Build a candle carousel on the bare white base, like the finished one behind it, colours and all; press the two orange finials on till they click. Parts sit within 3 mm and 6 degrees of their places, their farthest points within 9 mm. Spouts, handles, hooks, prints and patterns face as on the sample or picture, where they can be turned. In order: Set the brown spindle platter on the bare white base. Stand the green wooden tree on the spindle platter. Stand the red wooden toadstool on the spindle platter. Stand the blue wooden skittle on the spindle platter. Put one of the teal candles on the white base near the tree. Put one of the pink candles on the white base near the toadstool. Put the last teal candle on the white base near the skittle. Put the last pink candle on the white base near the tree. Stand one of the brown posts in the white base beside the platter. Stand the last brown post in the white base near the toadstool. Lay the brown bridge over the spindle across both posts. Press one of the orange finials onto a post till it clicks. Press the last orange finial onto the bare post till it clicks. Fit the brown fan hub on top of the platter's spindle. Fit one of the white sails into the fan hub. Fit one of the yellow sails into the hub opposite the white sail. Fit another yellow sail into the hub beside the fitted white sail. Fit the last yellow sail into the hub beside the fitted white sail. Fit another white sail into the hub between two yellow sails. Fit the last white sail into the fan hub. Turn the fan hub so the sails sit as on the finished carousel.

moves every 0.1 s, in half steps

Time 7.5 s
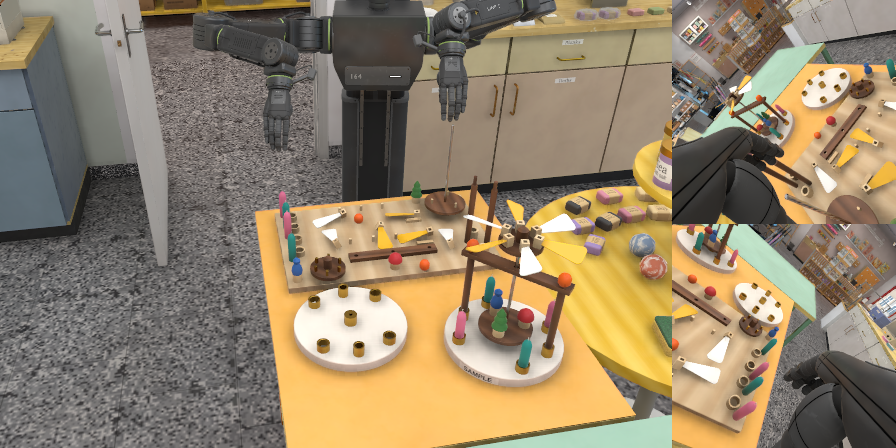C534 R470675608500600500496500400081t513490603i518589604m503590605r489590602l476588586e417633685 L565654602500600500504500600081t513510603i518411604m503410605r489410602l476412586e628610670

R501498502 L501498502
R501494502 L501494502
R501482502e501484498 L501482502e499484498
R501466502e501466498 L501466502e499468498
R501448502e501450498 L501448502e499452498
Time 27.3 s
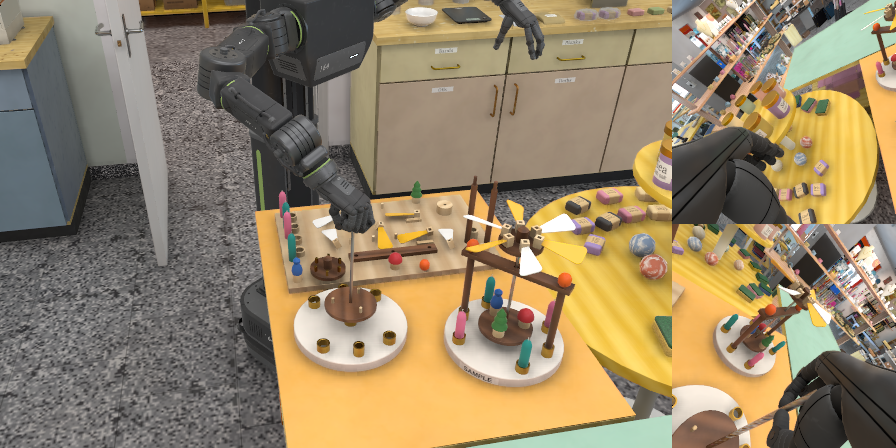C534 R509668492503599490593494465000t515532590i516546591m505538553r491535547l482536542e443618564 L608627624500600500426500567081t513510603i518411604m503410605r489410602l476412586e596583717

R502500507
R502502507
R502504507
hold
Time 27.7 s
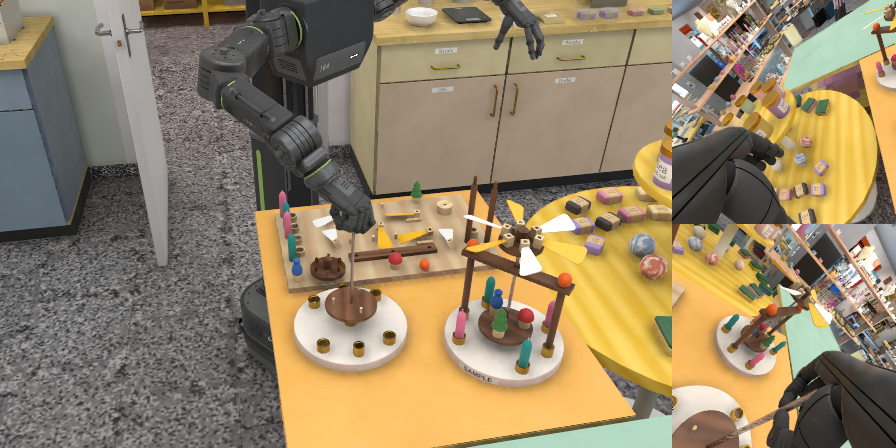C534 R509668493502599490593494465000t515532590i516546591m505538553r491535547l482536542e443618564 L608627624500600500426500567081t513510603i518411604m503410605r489410602l476412586e596583717

R501504504
R499506504
R499508504
R499510504
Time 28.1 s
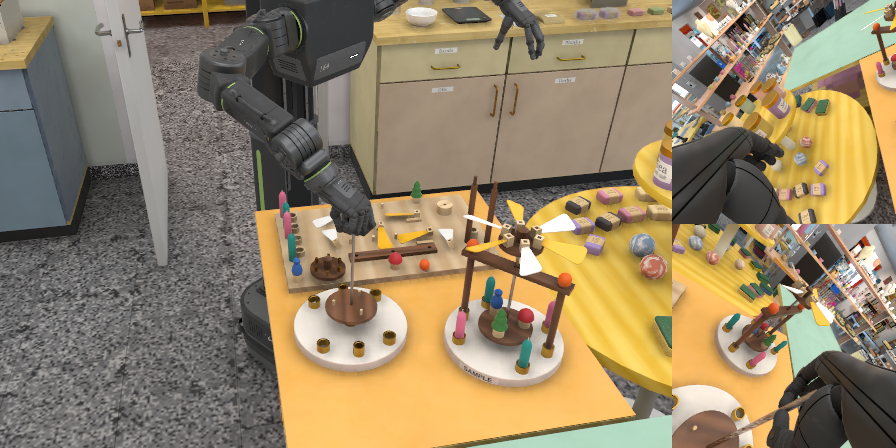C534 R509670493503599490593494465000t515532590i516546591m505538553r491535547l482536542e443618564 L608627624500600500426500567081t513510603i518411604m503410605r489410602l476412586e596583717

hold
hold
hold
hold
R499498504
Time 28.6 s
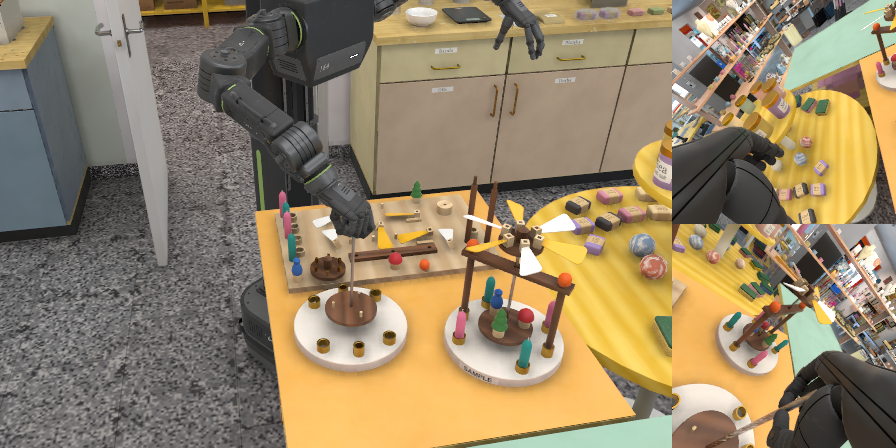C534 R509671493503599490593494465000t515532590i516546591m505538553r491535547l482536542e443619564 L608627624500600500426500567081t513510603i518411604m503410605r489410602l476412586e596583717

R498502501502496501500
R498504501506494502500
R498508501508492502500
R496506499508492502500
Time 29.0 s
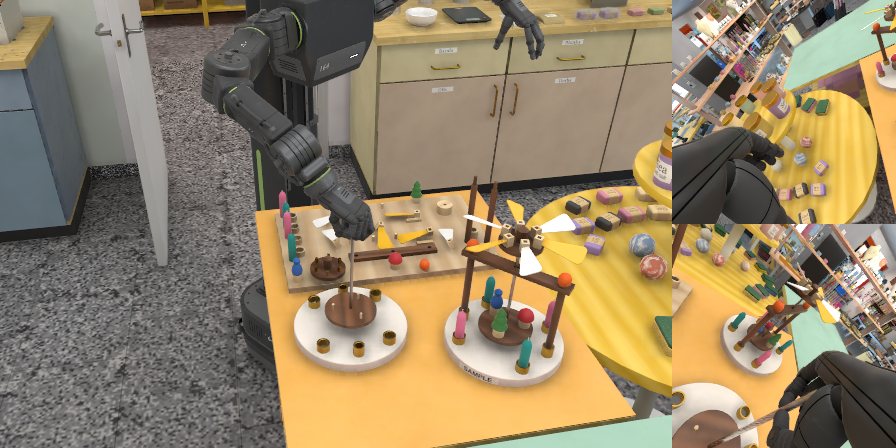C534 R509672492502600493595496468000t515532590i516546591m505538553r491535547l482536542e445620563 L608627624500600500426500567081t513510603i518411604m503410605r489410602l476412586e596583717

R496508499508492502500
R496508499510492503500
R496506499510492503500
R498506501508492502500
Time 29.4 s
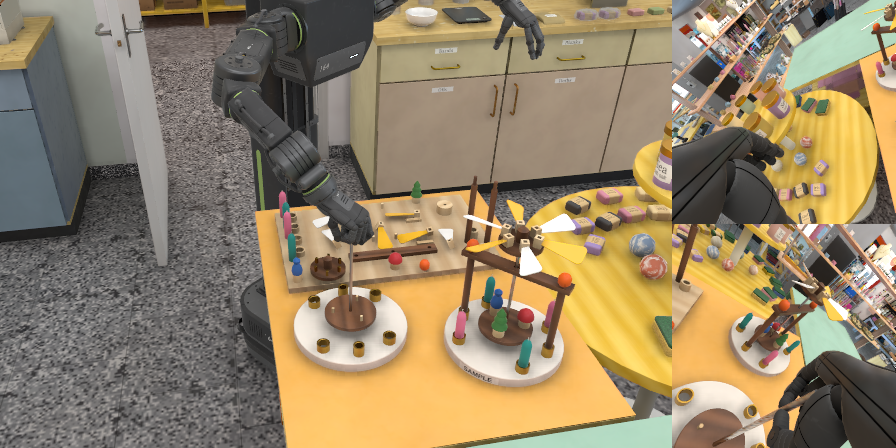C534 R508674492501600498596499472000t515532590i516546591m505538553r491535547l482536542e450621562 L608627624500600500426500567081t513510603i518411604m503410605r489410602l476412586e596583717

hold
hold
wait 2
R499498504t500505498r500501500
Rt500502499i500498499
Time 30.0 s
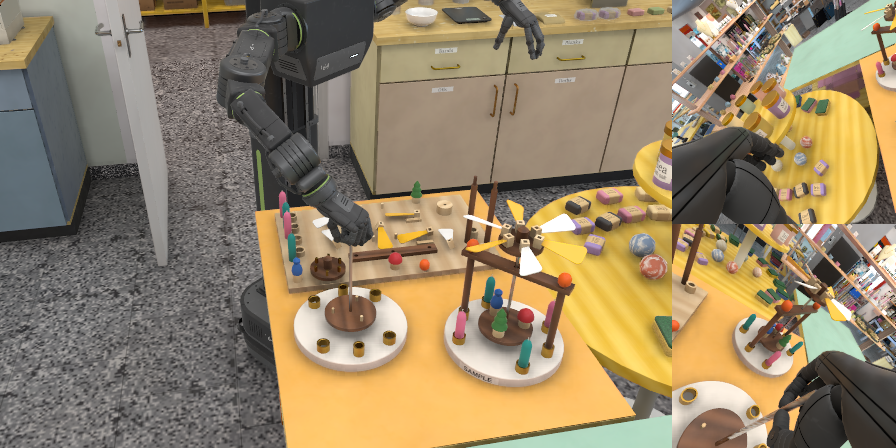C534 R508674492501600500596499474000t515532590i516546591m505538553r491536547l482536542e453622562 L608627624500600500426500567081t513510603i518411604m503410605r489410602l476412586e596583717

R499496504t500499500i500501500r500499500
Rr500499500
Rt500498500i500502500
R499496504t500498500i500502500
Rt500496501i499504500
Rt500497500i499504500m500500501r500500501l500500501
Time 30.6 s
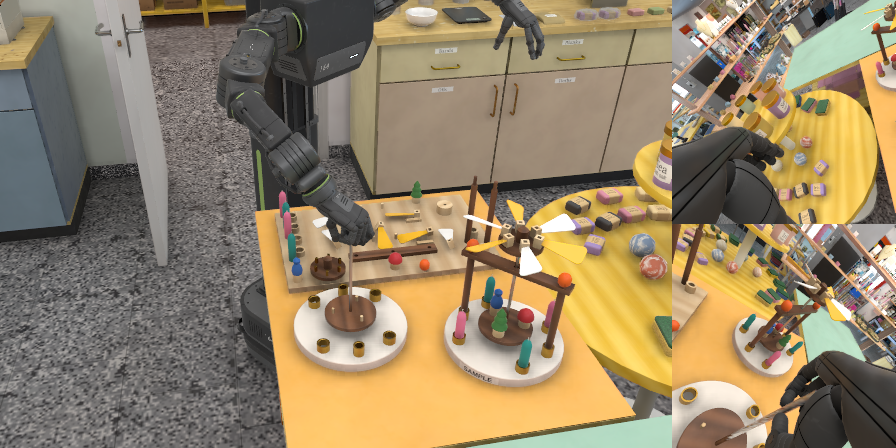C534 R508674492501600500596499474004t514528590i515550591m505538553r491535547l482535542e453622562 L608627624500600500426500567081t513510603i518411604m503410605r489410602l476412586e596583717

hold
Rm500499503r500500502
R499488504m500499505l501498503
R499472502m500499506r500499505l500499503
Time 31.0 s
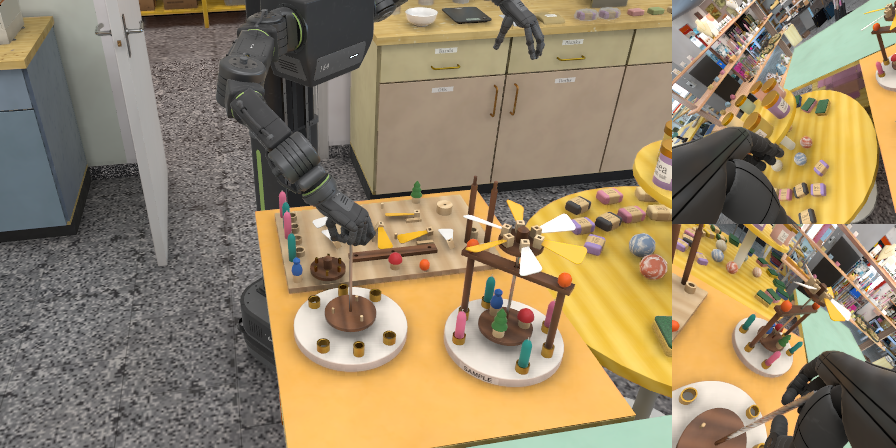C534 R508673492501600500596499474006t514527590i515552591m505537557r491535549l482534545e453622562 L608627624500600500426500567081t513510603i518411604m503410605r489410602l476412586e596583717

R498452499m500499506r500500504l501498505
R498436499t500500501r500500502l500500503
R497430497m500500502r500500502
R498434499m500500502l500500501
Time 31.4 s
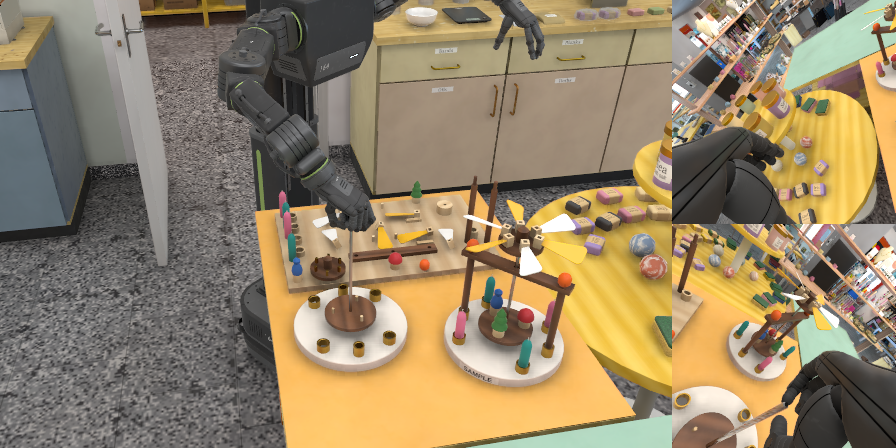C534 R508664491501600500596499474005t514527591i515552592m505536561r492534553l482534548e453619562 L608627624500600500426500567081t513510603i518411604m503410605r489410602l476412586e596583717

R498450499
Rr500500502
R499486504l500500501
hold
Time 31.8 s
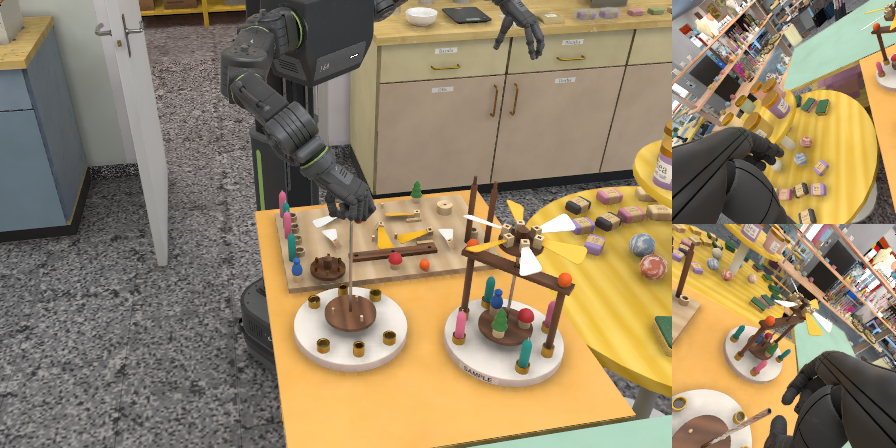C534 R507659490501600500596499474005t514527591i515552592m505536562r492534555l482533549e455616562 L608627624500600500426500567081t513510603i518411604m503410605r489410602l476412586e596583717

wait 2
Rt500499501i500501502l501499500
Rt500494506i499509509m499501509
Rt500483513i499521513m499512529
Rt499470512i502530510m499531539
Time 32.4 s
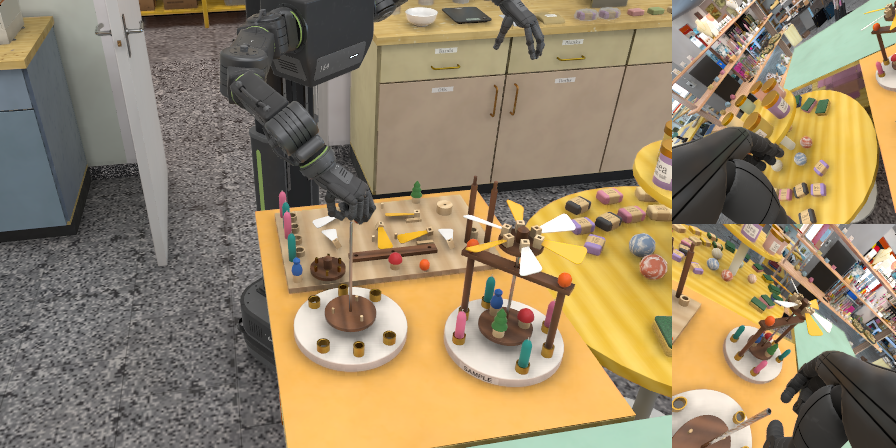C534 R507659490501600500596499474016t514521597i514562601m504537573r492534555l482533550e454616562 L608627624500600500426500567081t513510603i518411604m503410605r489410602l476412586e596583717

Rt500470507i505526504m500549533
Rt499479501i503515500m501542516
Ri504505500m501526503
Rt499496499i502502500m501511499
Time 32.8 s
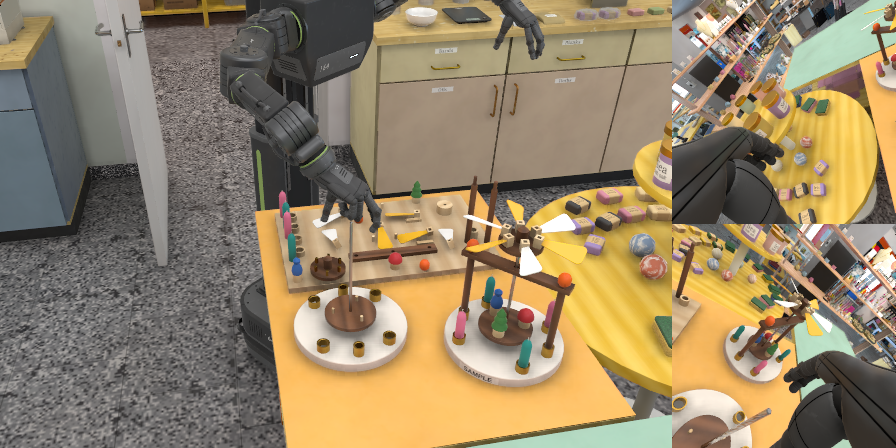C534 R507659490501600500596499474081t514491604i518588605m505585606r492534555l482533550e454616562 L608627624500600500426500567081t513510603i518411604m503410605r489410602l476412586e596583717

hold
hold
R507498521t499510501i501495501m500494500
R514502541t499512501i501490500m500488500
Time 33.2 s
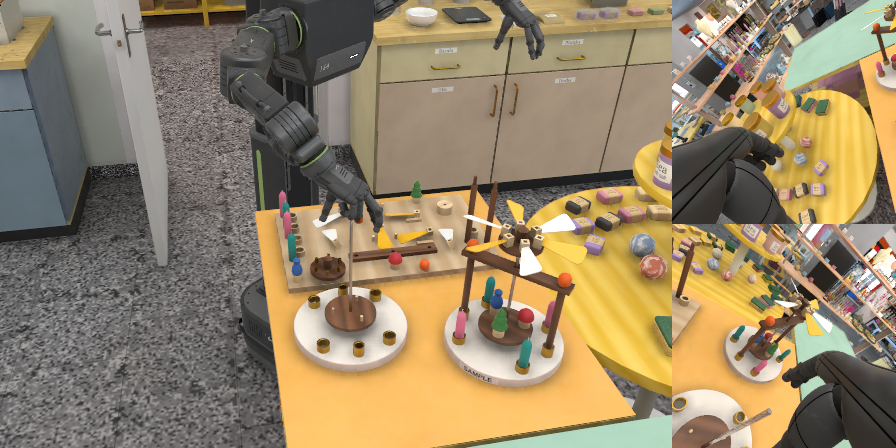C534 R508659491501600500596499474081t513491604i520586605m505589605r492534555l482533550e454616562 L608627624500600500426500567081t513510603i518411604m503410605r489410602l476412586e596583717

R526514573t500512501i500489500m500488500e429490510
R535526601500500500500t500512500i500493499m500488500
R543534622t500512500i500493499m500488500
R547540631t500513500i500489500m500488500
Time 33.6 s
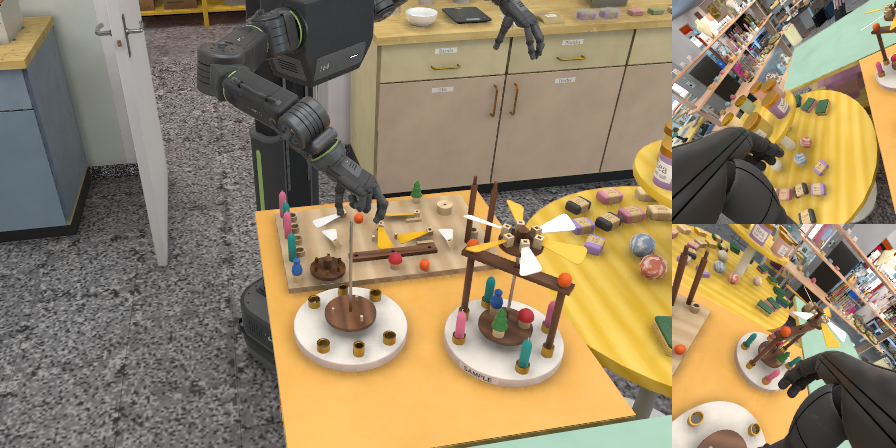C534 R512663504500600499596500473054t513507605i520574605m505573605r492534555l482533550e441615564 L608627624500600500426500567081t513510603i518411604m503410605r489410602l476412586e596583717

R550540634t500512500i500488500m500488500
R550542634502502499500t500504500i500489500m500495500
R550540634t500503500i500495500m500495500e477498508
R548540634t500499500i500499500m500499500
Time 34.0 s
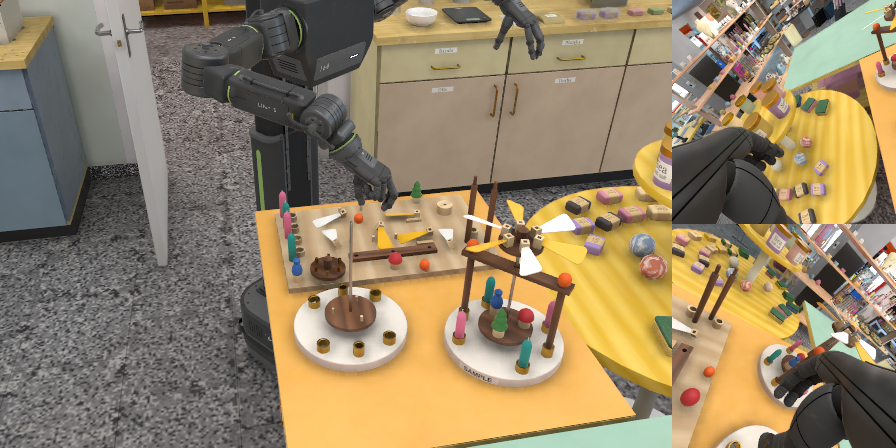C534 R521669524500600499596500472033t513516605i520561605m505563605r492534555l482533550e434616566 L608627624500600500426500567081t513510603i518411604m503410605r489410602l476412586e596583716

R549540632t500504499i500498499m500497499
R549540632t500501500i500498500m500498500
R549542632500500500500t500502500
R549542632t500506499i500497499m500497499r500500499l500500499
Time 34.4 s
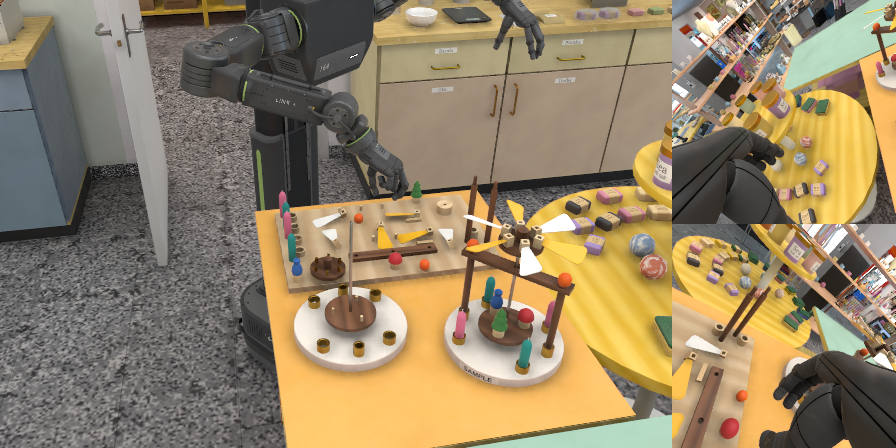C534 R529676545500600499596500472029t513518604i520560605m505560605r492534555l482533550e435616566 L608627624500600500426500567081t513510603i518411604m503410605r489410602l476412586e596583716

R549540632501502498500t500501500i500499500m500499500r500499500l500500501e549498487
R549540632i500501500
R547540631m500501501r500500501l500500501
R548540629
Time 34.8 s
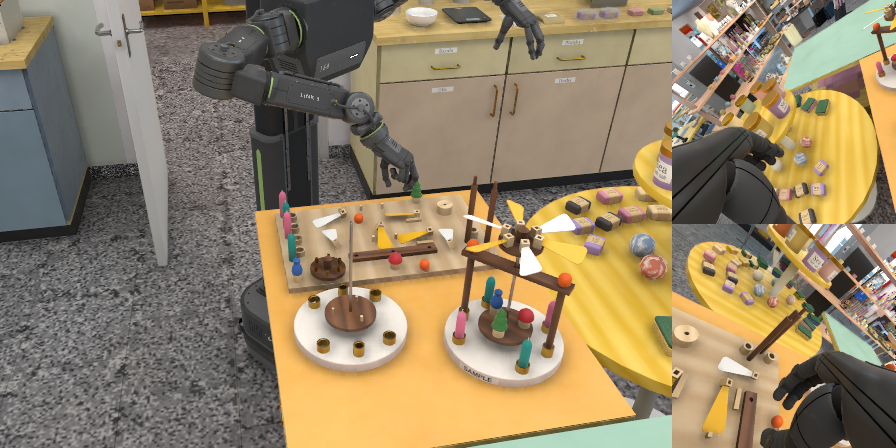C534 R537683565500600499596500471027t512520604i520559605m505559605r492533555l482533550e443616564 L608627624500600500426500567081t513510603i518411604m503410605r489410602l476412586e596583716

R550540630
R550540630e604528491
R549542632501502498500e611532495
R548540629
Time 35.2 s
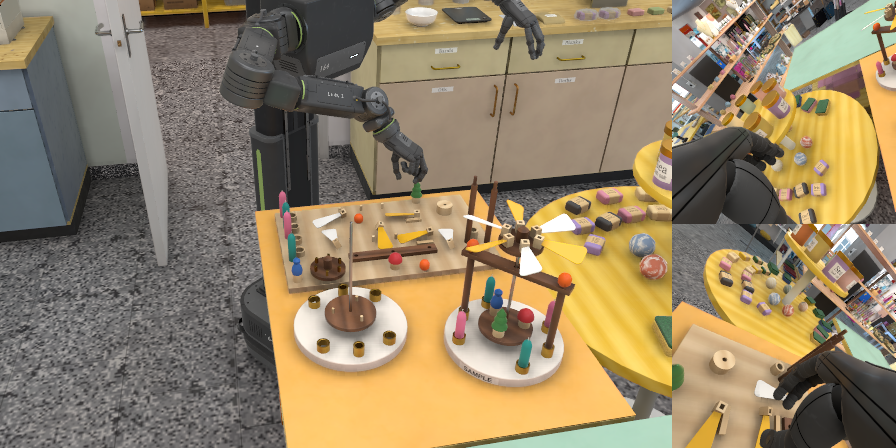C534 R545690586500600499596500471028t512519604i520560605m505559605r492534556l482533550e458620562 L608627624500600500426500567081t513510603i518411604m503410605r489410602l476412586e596583716

R546540627
R544540620
R536542597
R525542569e569536519
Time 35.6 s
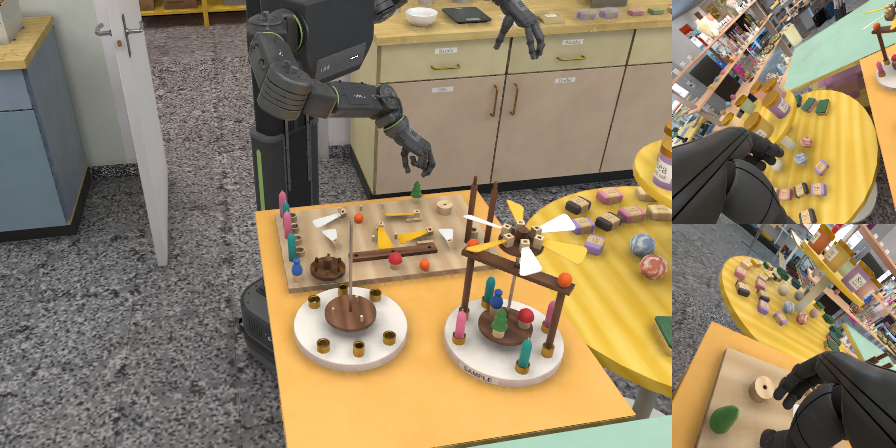C534 R552697605500600499596500470028t512519604i520560605m505559605r492534556l482533550e476628564 L608627624500600500426500567081t513510603i518411604m503410605r489410602l476412586e596584717

R512530539e543524516
R503516519
R498506508500502500500
hold
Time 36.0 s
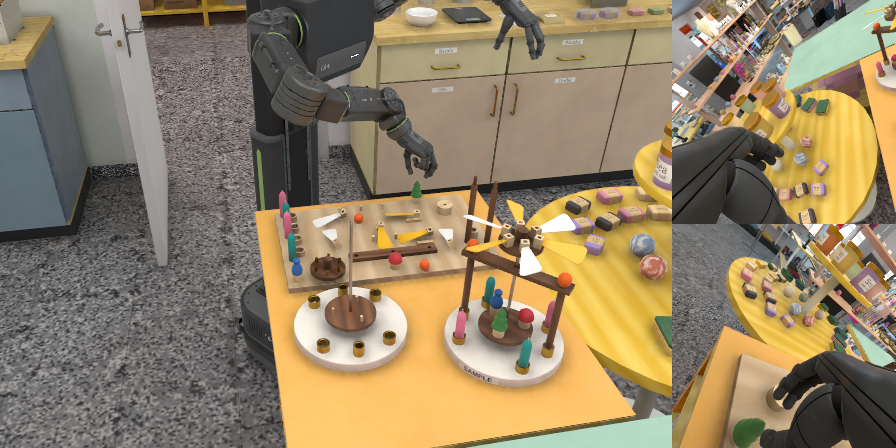C534 R554701610500600499595499470028t512519604i520560605m505559605r492534556l482533550e481631566 L608627624500600500426500567081t513510603i518411604m503410605r489410602l476412586e596583717

R498500501
hold
R498506499
R498518499502498501500
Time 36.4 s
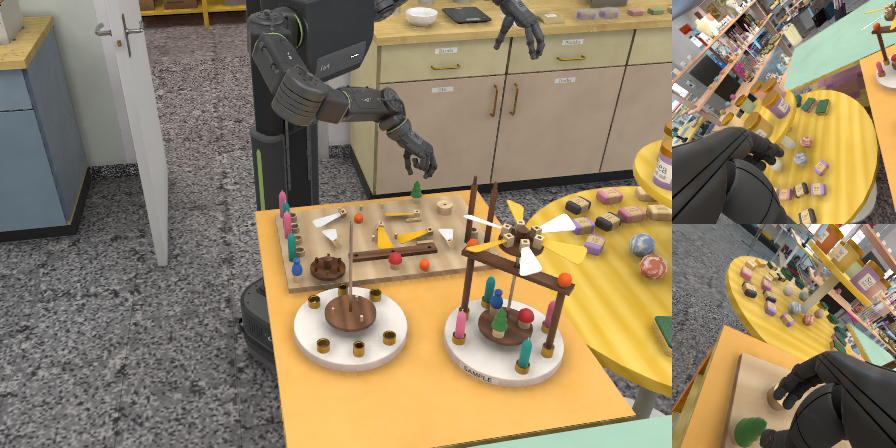C534 R554701610500600499595500470028t512519604i520560605m505559605r492534556l482533550e482631566 L608627624500600500426500567081t513510603i518411604m503410605r489410602l476412586e596583717

R496528499
R496534499
R496534499
R498534501
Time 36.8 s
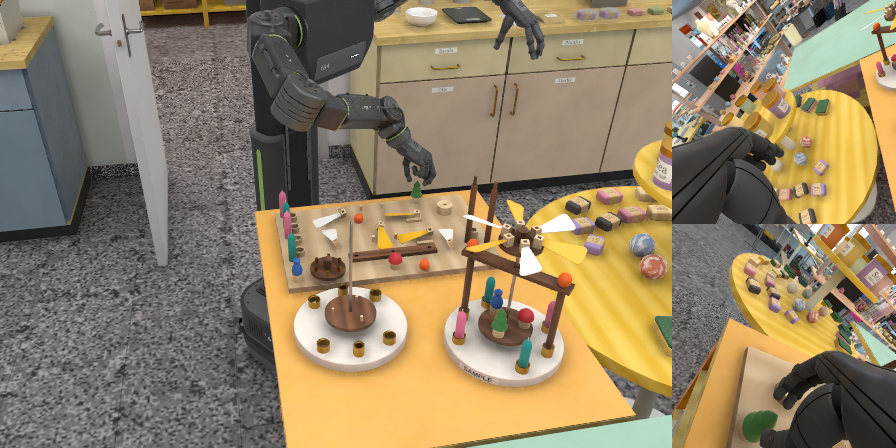C534 R554707609500600500595500470028t512519604i520560605m505559605r492534556l482533550e481634566 L608627624500600500426500567081t513510603i518411604m503410605r489410602l476412586e596583717

R498526501
hold
hold
hold
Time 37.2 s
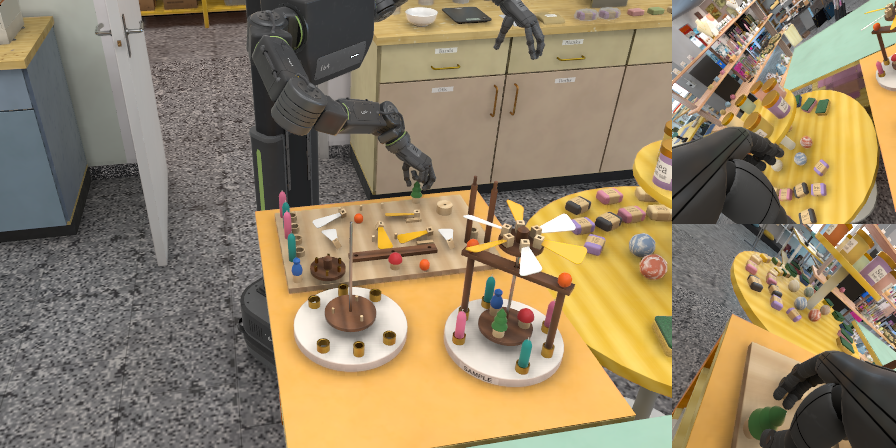C534 R554710610500600500596500470028t512519604i520560605m505559605r492534556l482533550e481637567 L608627624500600500426500567081t513510603i518411604m503410605r489410602l476412586e596583717

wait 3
R498500499
hold
R499500498
R498500499
hold
hold
R498500501t500503500i500498500m500497500
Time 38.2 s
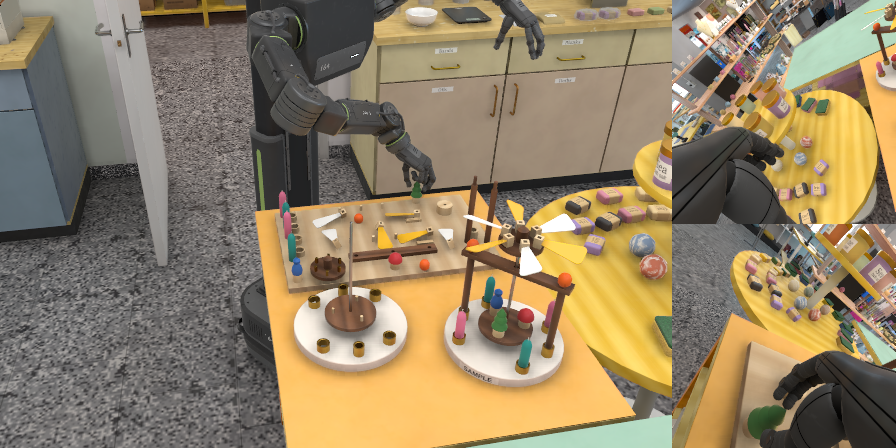C534 R554710609500600500595500470028t512519604i520560605m505559605r492534556l482533550e481637567 L608627624500600500426500567081t513510603i518411604m503410605r489410602l476412586e596583717

Rt500505500i500496500m500494500
R498502501i500496500
Rt500504500i500496500m500494500
R498502501t500504500i500496500m500494500
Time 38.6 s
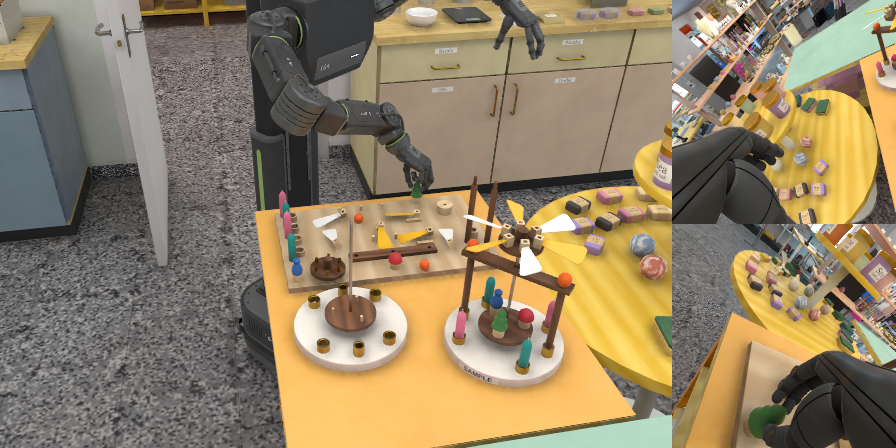C534 R553710609500600500595500470017t513524604i520555605m505553606r492534556l482533550e481637567 L608627624500600500426500567081t513510603i518411604m503410605r489410602l476412586e596583717

R498502501i500496500m500494500
Rt500504500i500495500
Rt500499500i500495500m500500499
Ri500495500
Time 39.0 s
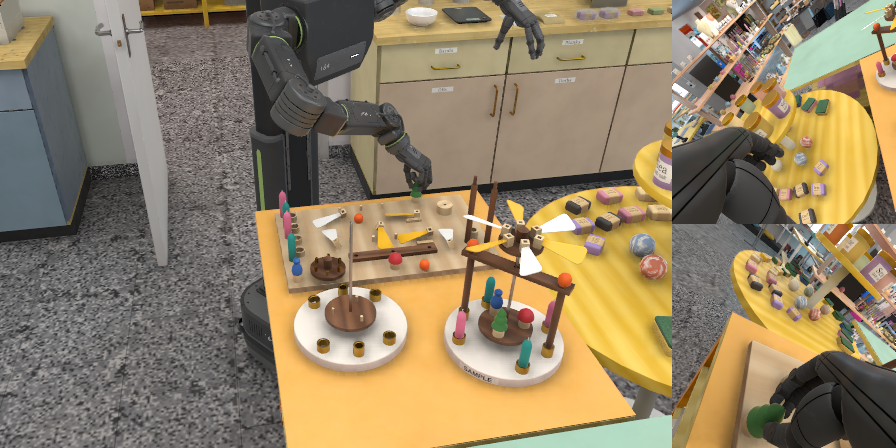C534 R553710609500600500595500470013t513525605i520551606m505549605r492534556l482533550e481637567 L608627624500600500426500567081t513510603i518411604m503410605r489410602l476412586e596583717

Rt500506498i500499499m500496498r500500499l500500499
Rt501512497i499498499m500494499r500500497l501500498
Rt501508498i499500499m500496499
Ri499498499l501500498
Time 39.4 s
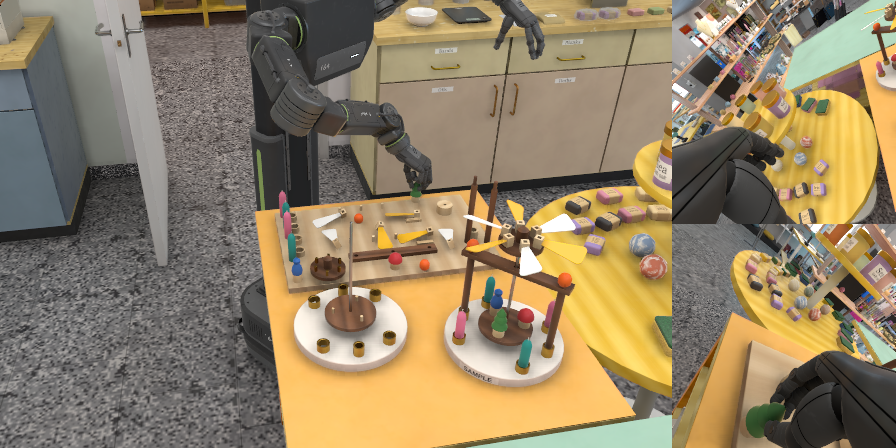C534 R553710609500600500595500470010t513527604i520552605m505548605r492534553l483533549e481637567 L608627624500600500426500567081t513510603i518411604m503410605r489410602l476412586e596583717

Rt501506499i499497499m500496499r500500498l500500498
Rt500507498i499495498m500496498r500500498l500500498
Rt500508498r500500498l500500498
Rt500509498m500495498r500500498l501501498
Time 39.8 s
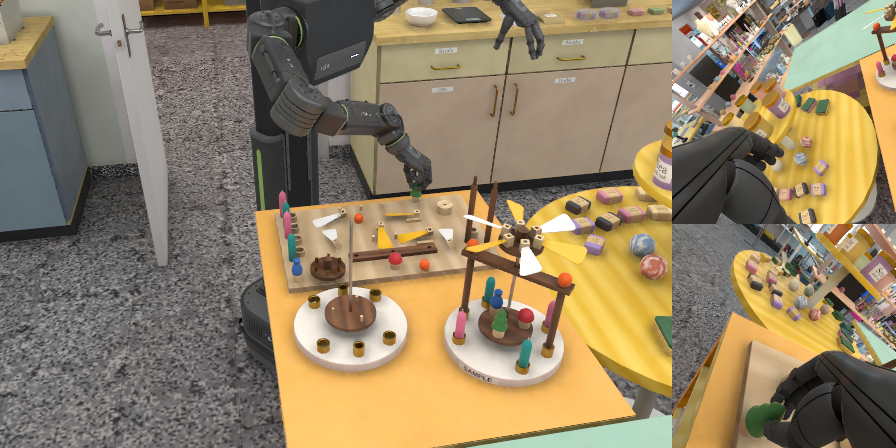C534 R553710609500600500595500470010t513527604i520551605m505547605r492533551l482533546e481637567 L608627624500600500426500567081t513510603i518411604m503410605r489410602l476412586e596583717

Rt500509497r500500498
Rr500500498l500501498
Rr500501498
R500498500
R498480501
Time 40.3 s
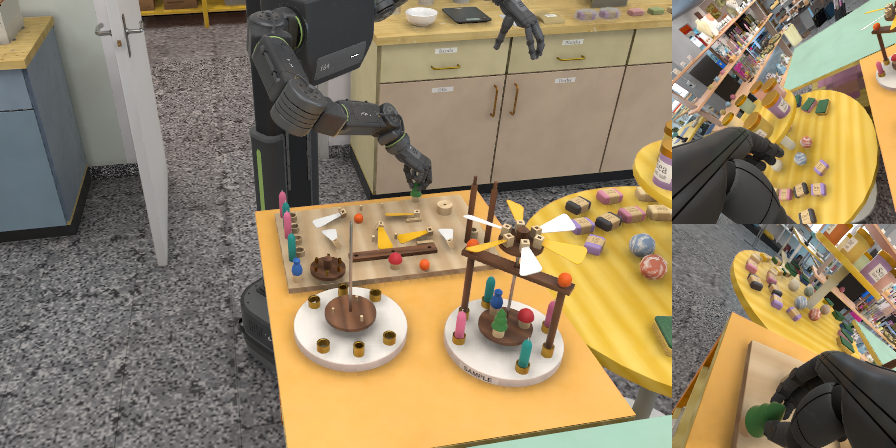C534 R553710609500600500595500470010t513527604i520551605m506547605r492534549l482534544e481637567 L608627624500600500426500567081t513510603i518411604m503410605r489410602l476412586e596583717

R499462498500502500500e498472493
R498448479501506498500t500507498i500496499r500501499l500501499e486462490
R494446453499514498500m499498499e473458486
R487452420499524498500
